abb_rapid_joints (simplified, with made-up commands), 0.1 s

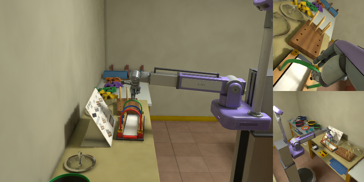R joints 7 93 159 -39 -89 84, 694 -200 1042, 0 -3 -100, -4 -100 3, 15, tips 14 33 122, 24 63 123, 6 63 123, -8 29 71, -18 31 62. Torso joints 707. Base. Camera 713 1623 1659, -2 -96 -29, -100 2 2
MoveAbsJ [7.5,93.0,158.9,-38.6,-89.0,83.9], v10, fine, tool0;
g_MoveTo 15.2;
Set_thumb [14.4,32.6,121.9];
Set_index [23.7,62.6,122.8];
Set_middle [6.3,63.1,123.1];
Set_ring [-8.1,29.2,70.9];
Set_little [-17.7,30.7,62.0];
Set_torso [707.0];
Set_base [0.0,0.0,0.0];

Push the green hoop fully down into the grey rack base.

MoveAbsJ [8.0,94.8,160.3,-36.8,-89.9,82.7], v150, fine, tool0;
g_MoveTo 15.9;
Set_thumb [14.5,32.9,121.9];
Set_index [23.6,62.5,122.9];
Set_middle [6.3,63.5,123.1];
Set_ring [-8.7,30.3,73.5];
Set_little [-17.2,31.4,68.1];
Set_base [-0.1,0.0,0.0];
